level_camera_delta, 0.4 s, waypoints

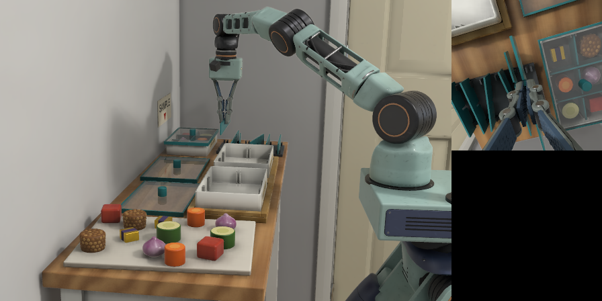R 1 345 1829, -1 100 0, -99 -1 14, 2. Base. Camera 459, 0 24 97, 100 -1 0

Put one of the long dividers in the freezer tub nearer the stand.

R530495360502500499498
